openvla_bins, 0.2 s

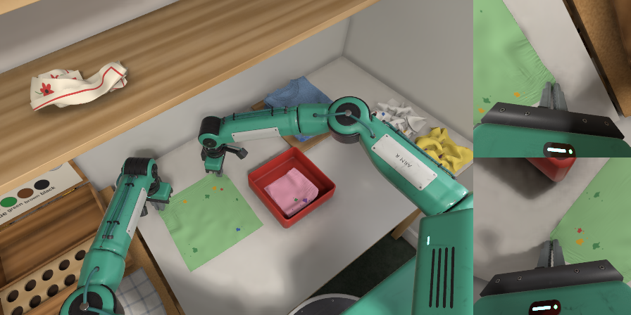R -58 49 1106, 6 58 81, -18 80 -57, 6. L -245 156 1045, 6 58 81, -98 -11 15, 6. Base. Camera 938, -7 -58 -81

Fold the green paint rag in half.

128 129 127 127 128 128 8 129 127 127 128 128 128 9 128 128 128
